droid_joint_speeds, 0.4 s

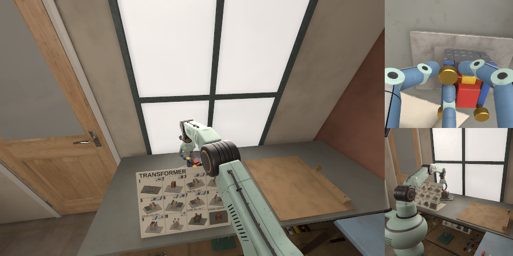R joints -12 61 44 -1 72 105, 673 145 106, 0 0 -100, -5 -100 0, 29, tips 0 -23 146, 20 11 146, -20 12 146. Torso joints 321. Base. Camera 57 198 734, 84 -11 -53, -13 -99 0

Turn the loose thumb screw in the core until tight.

[0.00, 0.00, 0.01, 0.00, -0.01, 0.00, 0.86, 0.000, 0.003, 0.000, -0.017, -0.010, 0.000, 0.014, -0.008, 0.000, 0.000, 0.000, 0.000, 0.000]
